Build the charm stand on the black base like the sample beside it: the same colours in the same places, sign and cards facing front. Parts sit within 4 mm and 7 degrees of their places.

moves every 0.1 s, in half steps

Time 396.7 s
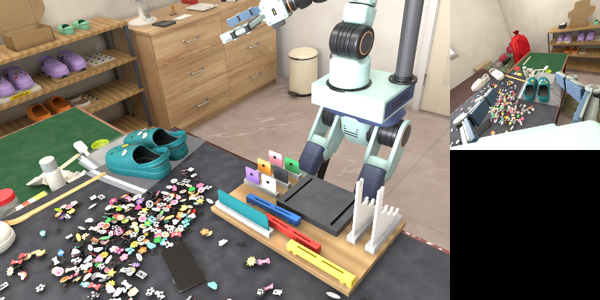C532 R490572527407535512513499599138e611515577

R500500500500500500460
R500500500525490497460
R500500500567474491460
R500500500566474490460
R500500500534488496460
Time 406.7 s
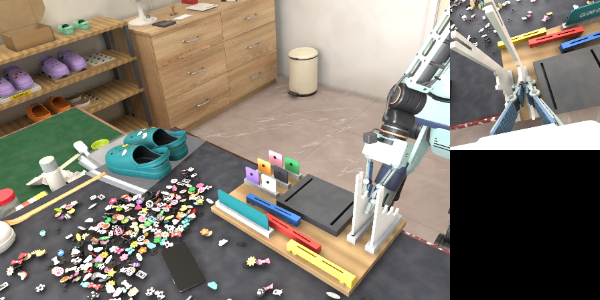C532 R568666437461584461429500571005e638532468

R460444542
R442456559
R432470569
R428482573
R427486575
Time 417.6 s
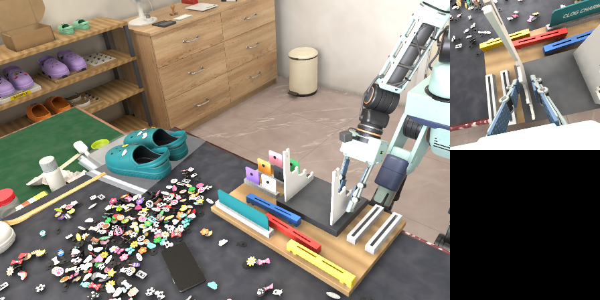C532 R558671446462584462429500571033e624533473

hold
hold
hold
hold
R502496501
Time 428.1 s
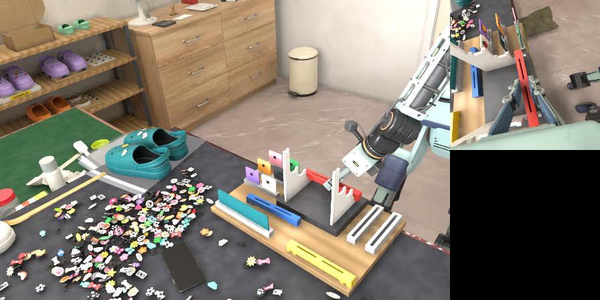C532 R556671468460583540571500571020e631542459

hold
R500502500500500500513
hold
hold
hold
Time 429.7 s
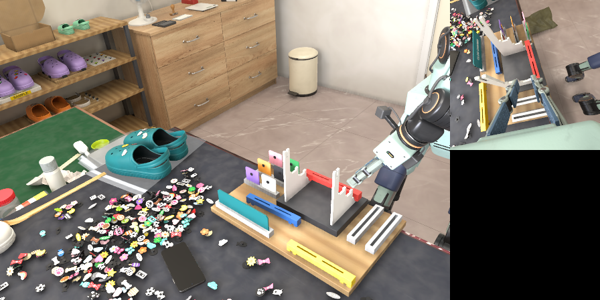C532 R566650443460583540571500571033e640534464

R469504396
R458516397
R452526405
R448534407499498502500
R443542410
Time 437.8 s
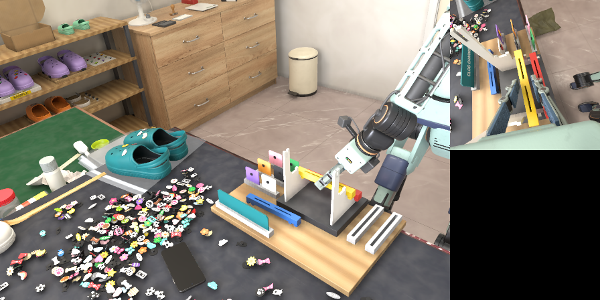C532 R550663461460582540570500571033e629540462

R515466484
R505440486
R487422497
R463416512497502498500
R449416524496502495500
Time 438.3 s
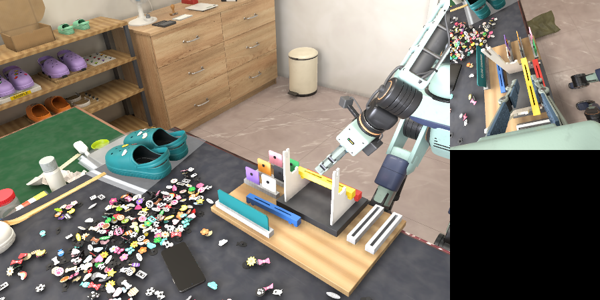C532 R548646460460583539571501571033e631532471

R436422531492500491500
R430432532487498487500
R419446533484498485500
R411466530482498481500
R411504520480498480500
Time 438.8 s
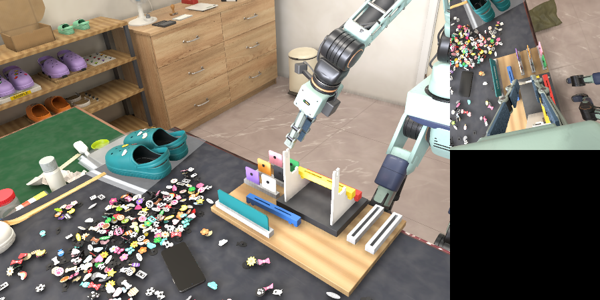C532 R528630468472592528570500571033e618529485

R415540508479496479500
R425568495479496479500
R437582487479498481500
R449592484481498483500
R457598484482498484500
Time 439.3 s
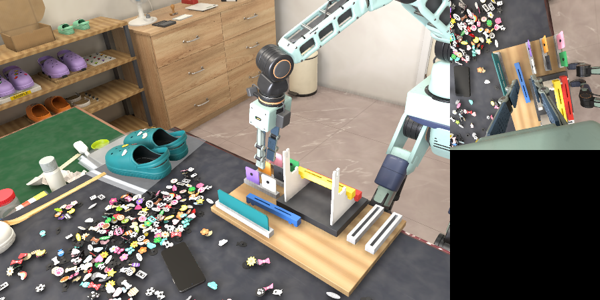C532 R509647467491599509568500573033e592548490

R468600486484498485500
R479596489487498487500e448580508
R489578494490498493500e470556502
R498556496
R500530500
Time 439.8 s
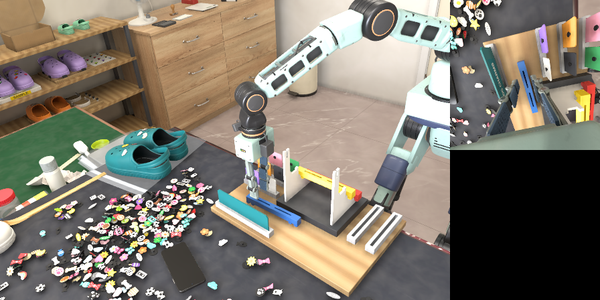C532 R503669465501600499567500574033e580566492

hold
hold
hold
R501520498
R501542498498500499500
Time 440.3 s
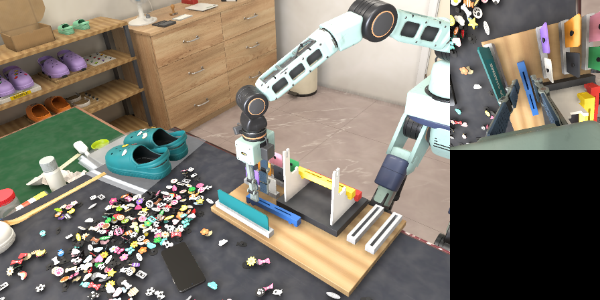C532 R503671465500600499567501574033e579567491

R501550498
R499540502499500502500
R500524500
hold
hold
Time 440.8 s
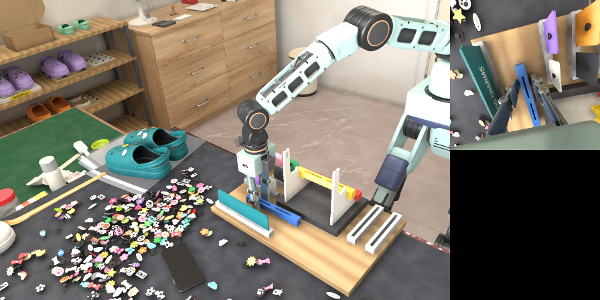C532 R503680464500600498567501574033e577572491

hold
R500500500500500500467
hold
hold
hold
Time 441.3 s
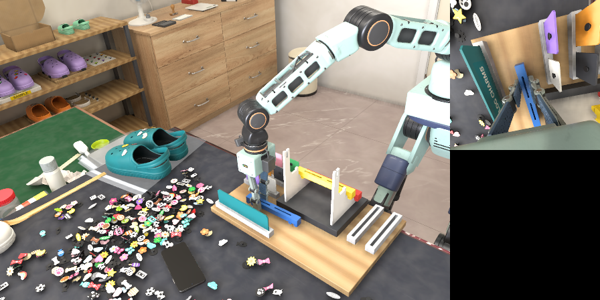C532 R503680464500600498567501574020e578572491

hold
hold
hold
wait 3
R500488500
R500466500
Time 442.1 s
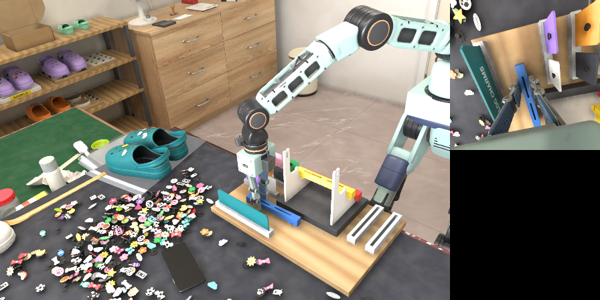C532 R503679464500600498567501574019e578571491

R494442498
R482420497
R481406495
R490402497
R502400497
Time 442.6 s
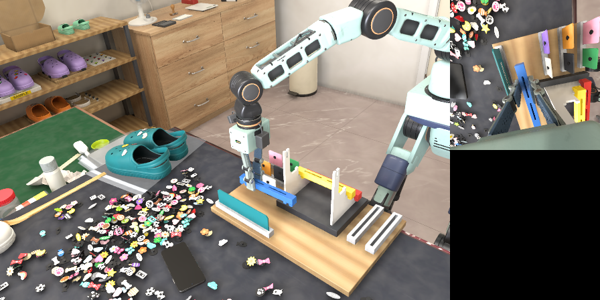C532 R500658464500600498567501574019e580564493

R516398499
R533402500
R549408502
R564422502
R577434501501502498500
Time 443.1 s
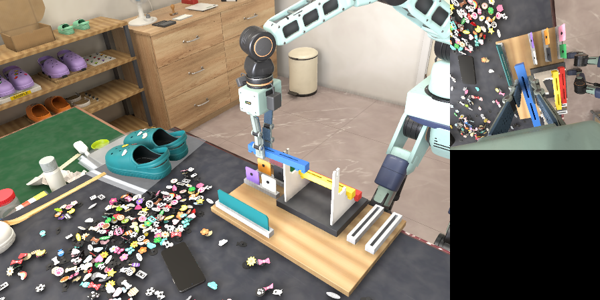C532 R511632464499600498567502574019e592545495

R589458503501504498500
R596484503500506497500e574432506
R587520502501506496500
R568558497
R539584495501502498500
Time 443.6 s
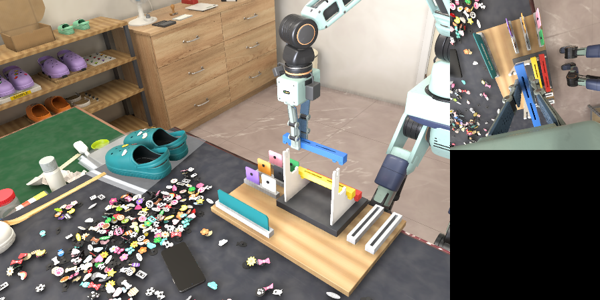C532 R534633464500600499570501571019e608530497

R512590494
R496580495
R492562497
R497536498
R500514500
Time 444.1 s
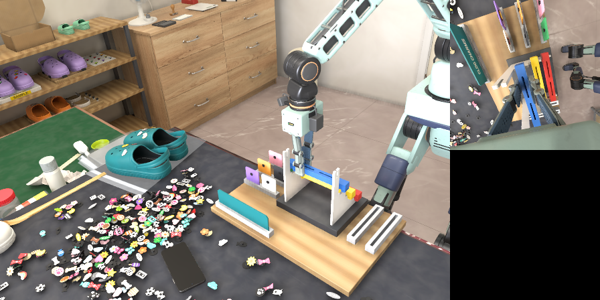C532 R534652463501600499571500571019e602535494

hold
R500498500
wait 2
R500500500
R500504500
R500510500
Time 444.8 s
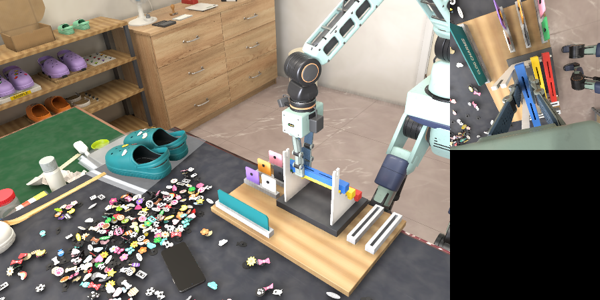C532 R534652463501600499571500571019e602536493

R500512500
R500510500
R500510500
R500512500
R500510500
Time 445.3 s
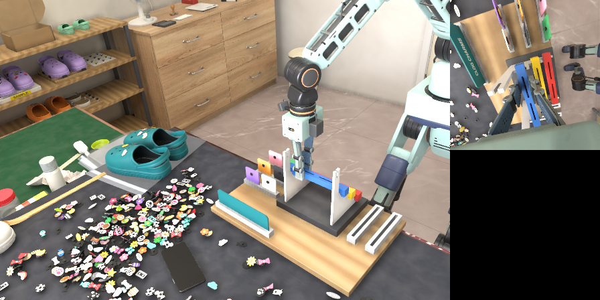C532 R534655463501600499571500571019e601537493

hold
hold
R500504500498500499511
hold
hold
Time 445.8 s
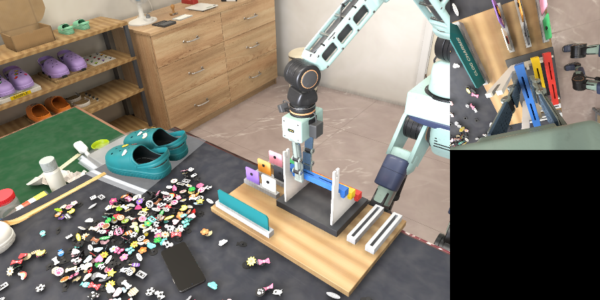C532 R534656463501600498571501571030e600537493

R500498500
hold
hold
R500492500
R500476500
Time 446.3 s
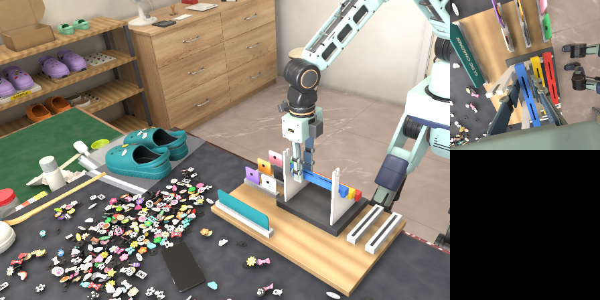C532 R534655463501600498571501571030e600537493

R504458508503500502500
R512448524506500505500
R519452547510500510500
R517474573516500515500
R503498588523500520500
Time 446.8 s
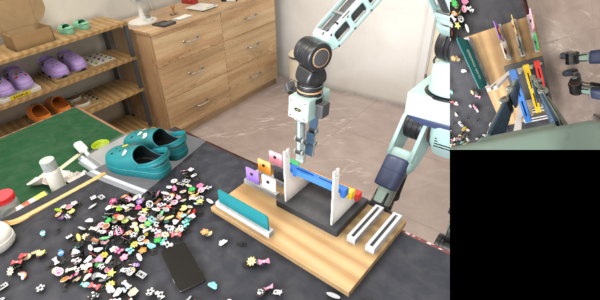C532 R537645473493600505571501571030e610528497

R475522584527500524500
R455538574526500525500
R452550572526500525500
R461554576526500525500e490536437
R473560578524500524500
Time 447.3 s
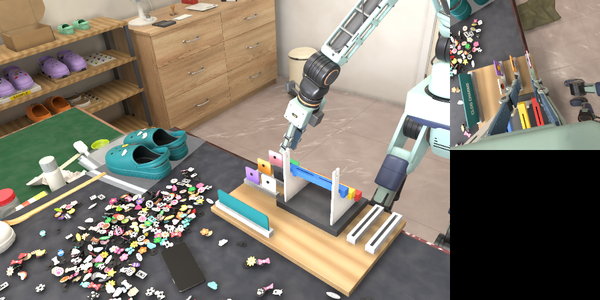C532 R528655495472592528571500571030e611532488

R477562573521500521500
R477560556515500514500
R478556539510500507500
R480544525
R489528514
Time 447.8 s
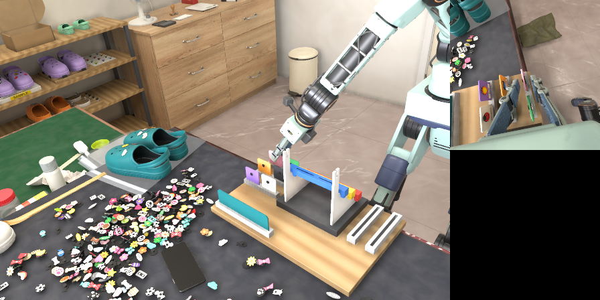C532 R522670508462584538571500571030e605545475

R494512508
R499504502
hold
hold
R500500500500500500470
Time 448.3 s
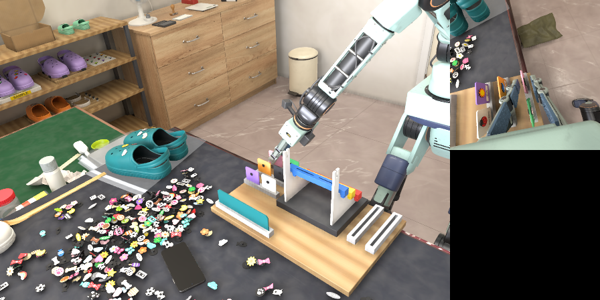C532 R521672509462584538571500571030e604546475

hold
hold
hold
hold
hold
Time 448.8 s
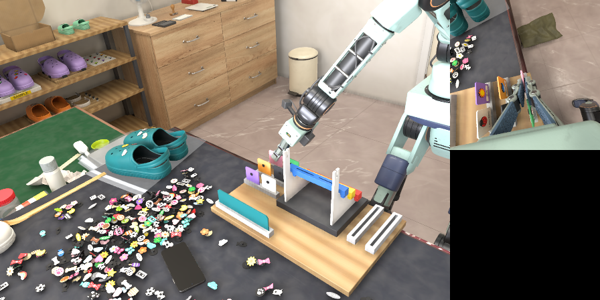C532 R521672509462584538571500571005e604546475

hold
hold
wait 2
R500492500
R500472500
R508452499
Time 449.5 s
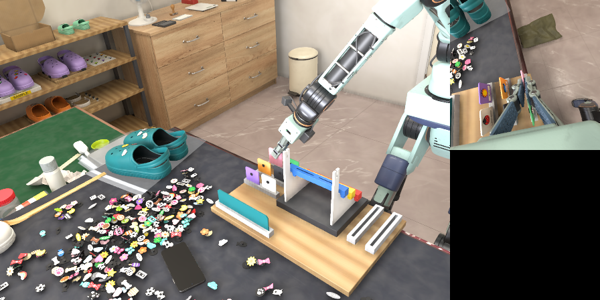C532 R521668509462584538571500571004e605544476

R530440493
R550436481
R555440459
R550448438
R549458424
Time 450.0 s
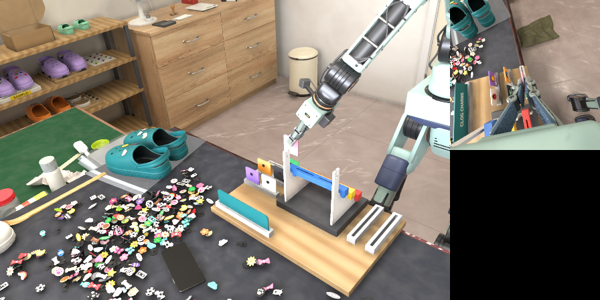C532 R534652499461584538571500571004e620531479

R549466417e556484483
R550478412e551492479
R550494415
R550514422
R542528442
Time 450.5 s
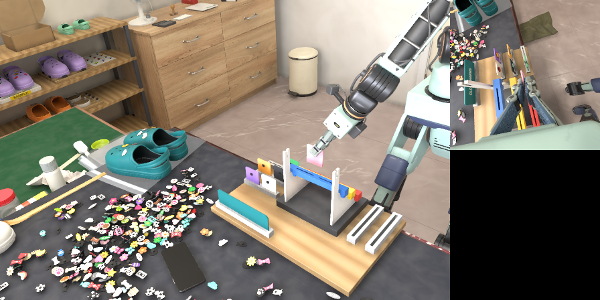C532 R548650477461584539571500571004e633530473

R526536467
R511534489
R503518500
hold
R499500502
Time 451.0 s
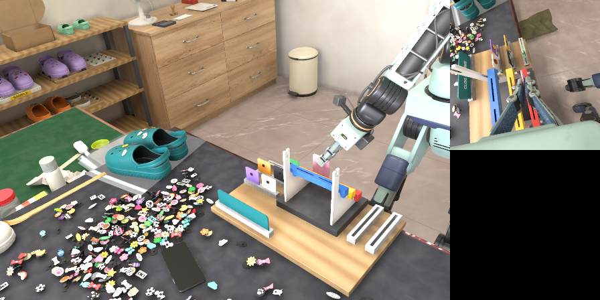C532 R551656474462584538571500571004e633533469

hold
R500502500
R500506500
R498510499
R499512502
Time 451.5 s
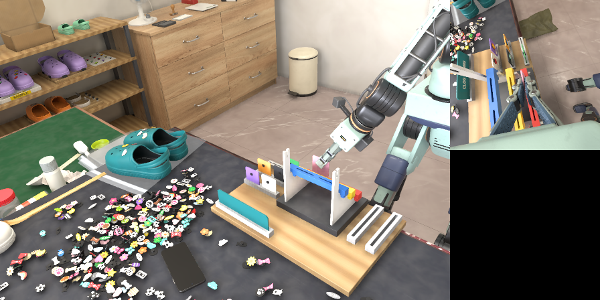C532 R550657474462584538571500571004e633534468

R500512500
R500512500
R500510500
R500510500
R500512500
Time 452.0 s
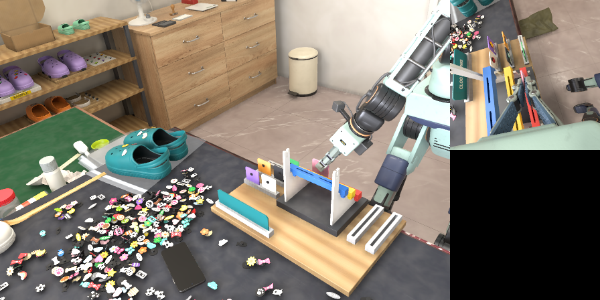C532 R550660475462584538571500571004e632535466

R500512500
hold
hold
hold
R500502500500500500514
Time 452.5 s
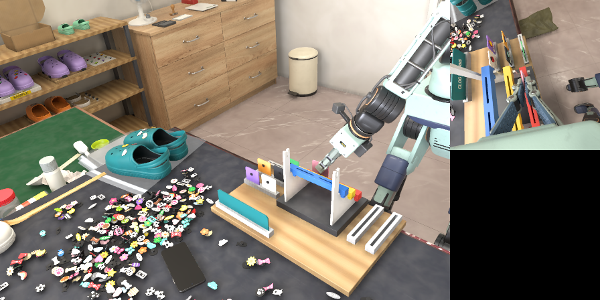C532 R550661475462584538571500571004e631536465

hold
hold
hold
hold
hold
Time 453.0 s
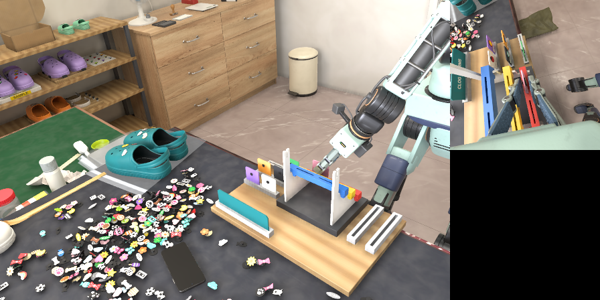C532 R550661475462584538571500571020e631536465

hold
R504490495
R511476489
R510456487497500498500
R498440493494500495500
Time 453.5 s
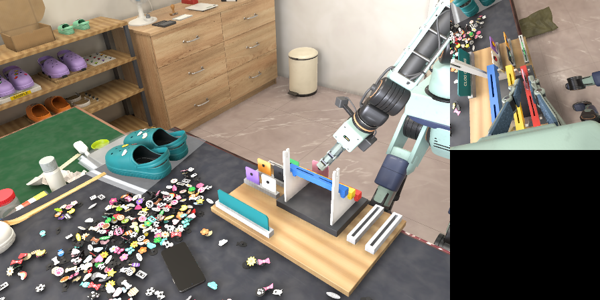C532 R552654472463585537571500571020e633533469

R470446512489500489500
R439466534483500482500
R416488544477500477500
R411508543476500476500
R409524533476500476500e397534549
